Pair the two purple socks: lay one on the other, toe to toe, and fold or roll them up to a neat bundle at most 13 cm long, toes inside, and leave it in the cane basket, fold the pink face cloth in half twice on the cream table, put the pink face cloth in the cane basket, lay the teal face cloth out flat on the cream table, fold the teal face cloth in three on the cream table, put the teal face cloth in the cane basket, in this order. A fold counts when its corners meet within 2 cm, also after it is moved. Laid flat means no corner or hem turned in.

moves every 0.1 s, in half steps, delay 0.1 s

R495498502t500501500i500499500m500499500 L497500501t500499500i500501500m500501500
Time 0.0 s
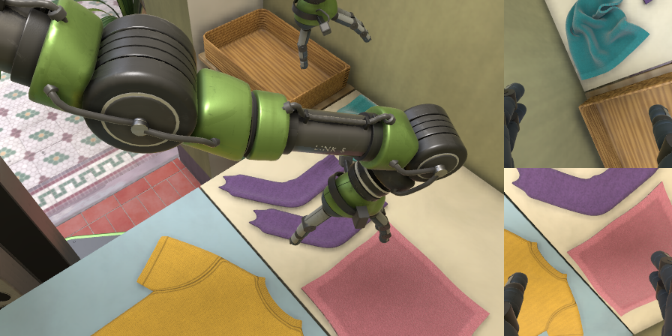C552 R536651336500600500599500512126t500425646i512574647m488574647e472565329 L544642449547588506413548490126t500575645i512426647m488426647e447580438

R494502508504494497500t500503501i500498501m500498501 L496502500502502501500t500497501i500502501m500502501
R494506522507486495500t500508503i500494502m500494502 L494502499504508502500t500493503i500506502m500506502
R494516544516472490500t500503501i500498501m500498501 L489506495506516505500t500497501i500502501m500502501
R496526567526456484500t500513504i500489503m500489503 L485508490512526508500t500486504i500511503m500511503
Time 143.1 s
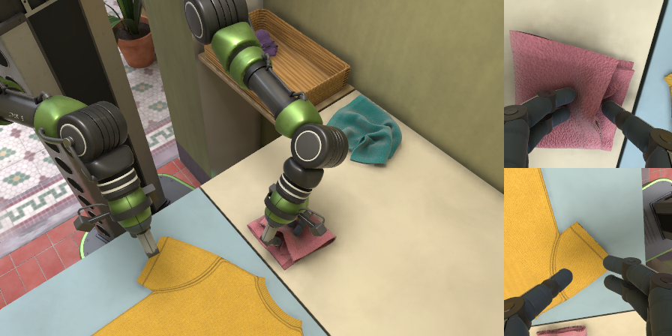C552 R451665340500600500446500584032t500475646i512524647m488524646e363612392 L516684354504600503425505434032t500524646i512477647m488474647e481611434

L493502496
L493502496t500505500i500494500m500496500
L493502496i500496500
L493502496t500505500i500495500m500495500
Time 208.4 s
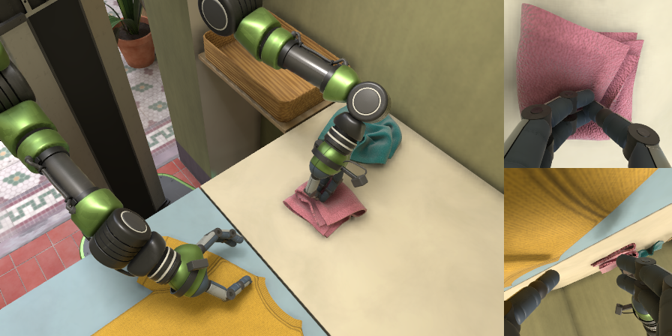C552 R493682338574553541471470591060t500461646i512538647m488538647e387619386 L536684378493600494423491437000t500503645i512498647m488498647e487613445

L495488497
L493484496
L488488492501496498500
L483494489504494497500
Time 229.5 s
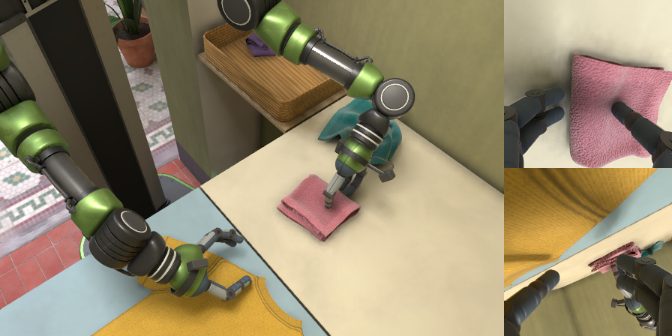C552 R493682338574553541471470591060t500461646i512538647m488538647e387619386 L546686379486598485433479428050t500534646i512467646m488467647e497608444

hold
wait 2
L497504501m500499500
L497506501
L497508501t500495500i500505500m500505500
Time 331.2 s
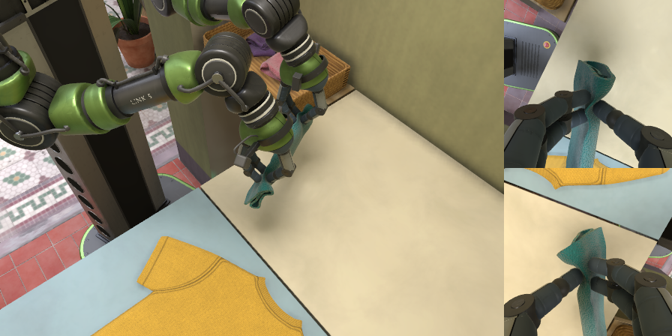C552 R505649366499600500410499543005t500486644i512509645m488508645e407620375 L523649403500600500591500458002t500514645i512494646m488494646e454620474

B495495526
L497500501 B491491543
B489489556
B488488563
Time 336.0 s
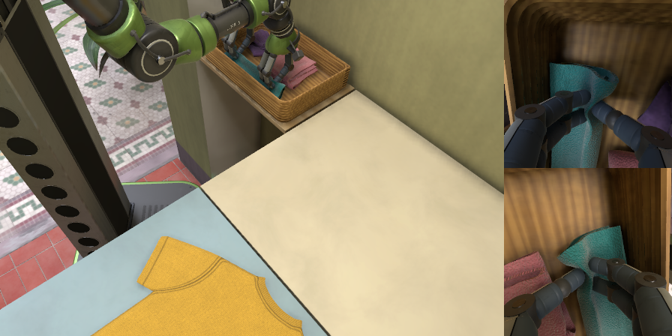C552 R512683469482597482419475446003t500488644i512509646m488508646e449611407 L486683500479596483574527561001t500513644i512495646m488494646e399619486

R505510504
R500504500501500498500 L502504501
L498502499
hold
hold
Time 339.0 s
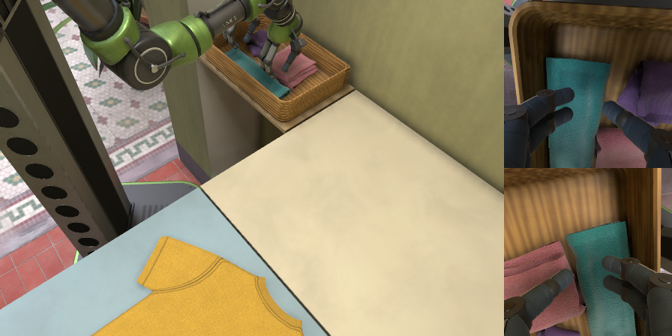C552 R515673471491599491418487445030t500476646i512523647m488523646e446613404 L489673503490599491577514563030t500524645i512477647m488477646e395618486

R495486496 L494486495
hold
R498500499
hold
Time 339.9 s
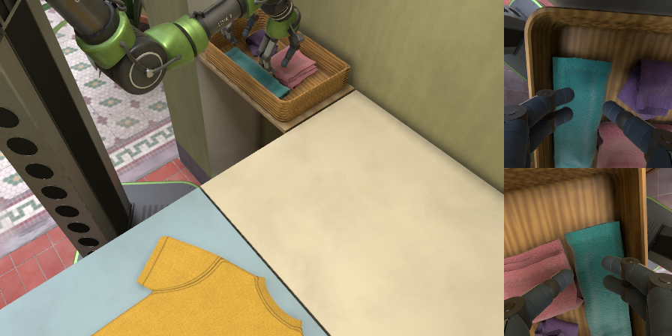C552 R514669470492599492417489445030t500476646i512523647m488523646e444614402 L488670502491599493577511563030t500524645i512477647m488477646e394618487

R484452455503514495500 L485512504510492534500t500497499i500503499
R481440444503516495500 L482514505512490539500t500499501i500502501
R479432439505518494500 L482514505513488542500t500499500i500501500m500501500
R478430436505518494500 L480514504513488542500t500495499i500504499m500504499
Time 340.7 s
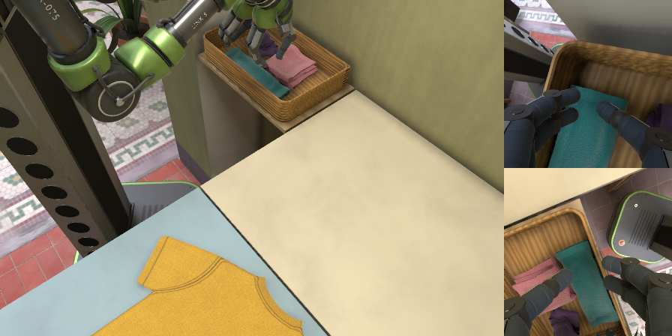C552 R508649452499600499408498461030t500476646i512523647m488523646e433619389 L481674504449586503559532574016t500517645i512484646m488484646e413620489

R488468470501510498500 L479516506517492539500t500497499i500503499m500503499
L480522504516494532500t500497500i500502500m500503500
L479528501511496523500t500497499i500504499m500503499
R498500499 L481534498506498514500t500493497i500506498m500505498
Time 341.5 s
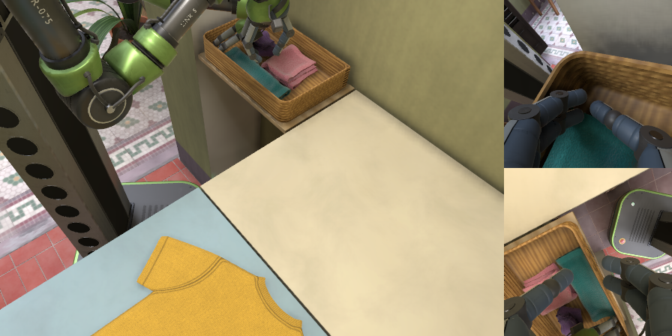C552 R506642446500600500405500468030t500476646i512523647m488523646e430619386 L474682505426567508543538582005t500511644i512490646m488489646e424620488

L498520499
Lt500504502
Lm500498501
Lm500498501
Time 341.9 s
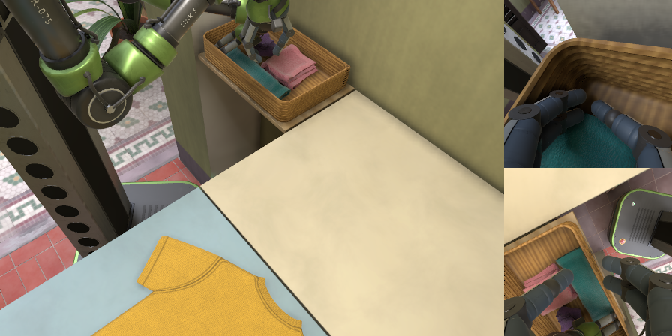C552 R506642446500600500405500468030t500476646i512523647m488523646e430619386 L474686505426567508543538582006t500512646i512489647m488489646e425620488

hold
Lm500498501
Lm500498501
hold
Lm500498501
hold
Lm500498501
L496498498
L498488499t500501500i500499500m500498501
L500470500499502497500m500498501
L504454500499502493500t500502500i500498500m500496500
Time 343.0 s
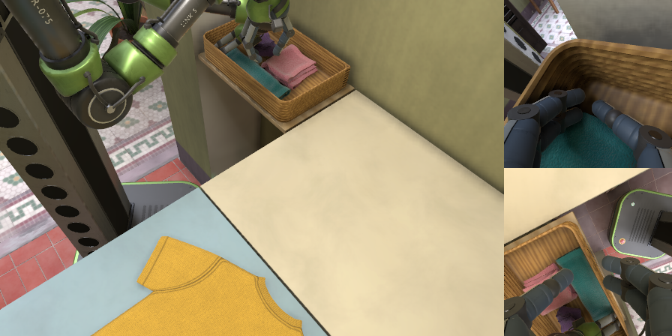C552 R506642446500600500405500468030t500476646i512523647m488523646e430619386 L474685505426567508543538582008t500513645i512488647m488487647e424620488

L507434499497504483500m500498499
L509424495493506474500t500503500i500497500m500498499
L503422486490508466500
L495426478489508463500t500503500i500496500m500498500
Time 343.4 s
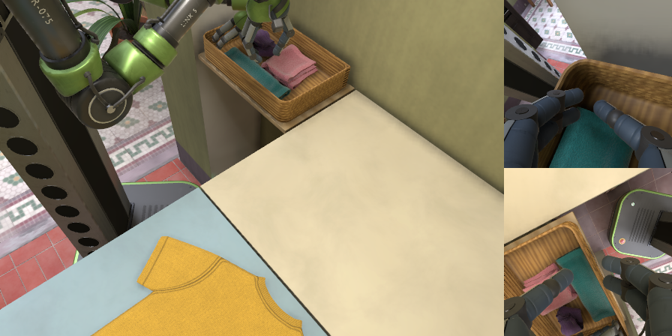C552 R506642446500600500405500468030t500476646i512523647m488523646e430619386 L476675505433574508549536580013t500515646i512486647m488485647e419620489

L488432470490508462500
L485436466489510459500t500503500i500496500m500497500
L484438465489510459500t500503500
L484438465489510459500t500504500i500497500m500496500
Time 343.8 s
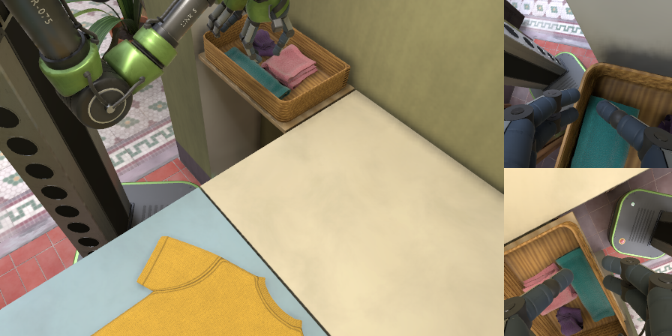C552 R506642446500600500405500468030t500476646i512523647m488523646e430619386 L475662500453588506561528575018t500518646i512483647m488483647e406620489

L484440465492510458500
L482440464492512458500t500503500i500497500m500496500
L482442464493512459500m500498500
L483446467492510461500t500502500i500497500m500498500
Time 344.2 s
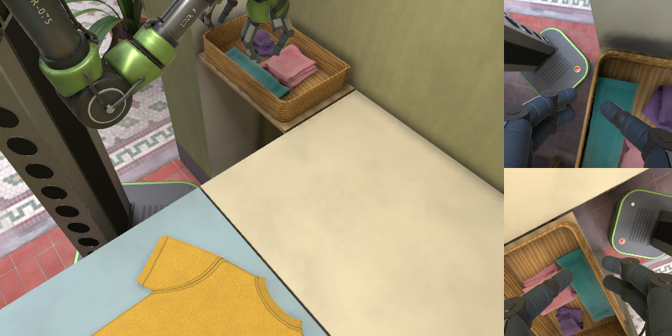C552 R506642446500600500405500468030t500476646i512523647m488523646e430619386 L473651494477597503571514569025t500522646i512480647m488479647e391617493

L488456474495508469500
L492468480495506478500
L496482489
hold
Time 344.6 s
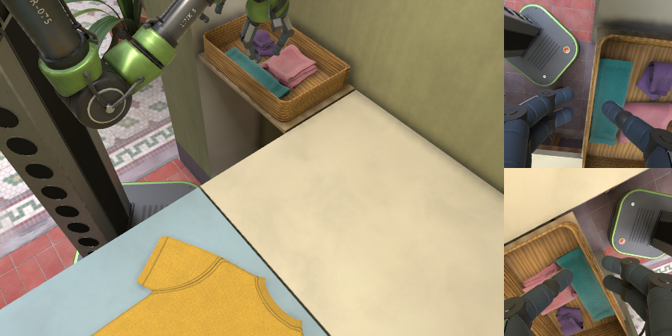C552 R506641446500600500405500468030t500476646i512523647m488523646e430619386 L471643489498600501576501564029t500524646i512477647m488477647e380613498

hold
hold
hold
hold
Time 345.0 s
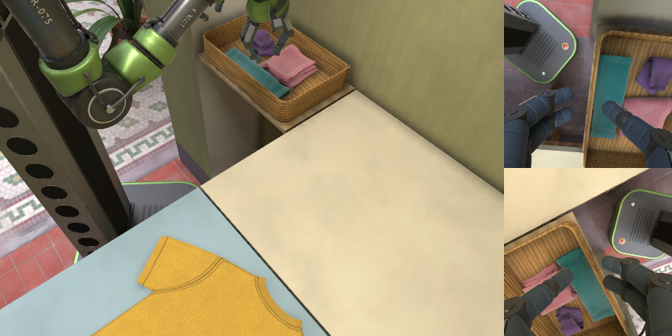C552 R506642446500600500405500468030t500476646i512523647m488523646e430619386 L471642488500600500577500564030t500524646i512477647m488477647e379612499

L498502499
hold
hold
hold
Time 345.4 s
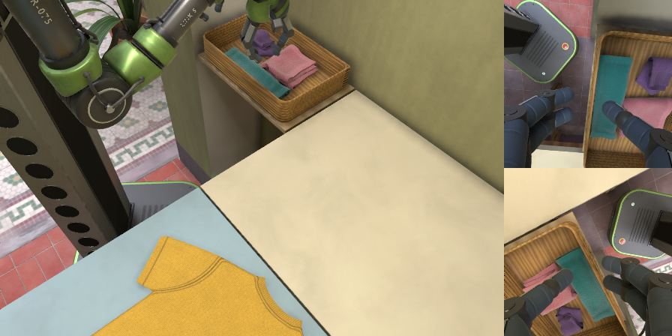C552 R506642446500600500405500468030t500476646i512523647m488523646e430619386 L471642488500600500577500564030t500524646i512477647m488477647e379612499

hold
hold
hold
hold
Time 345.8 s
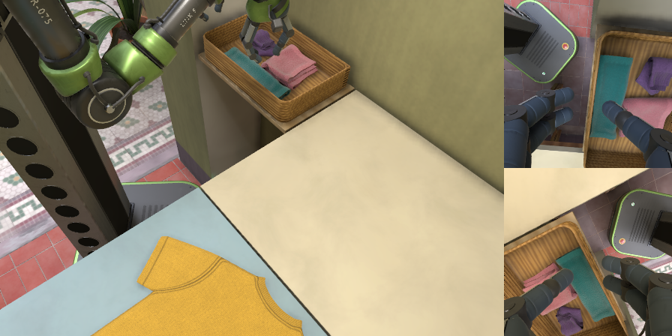C552 R506642446500600500405500468030t500476646i512523647m488523646e430619386 L471642488500600500577500564030t500524646i512477647m488477647e379612499

done
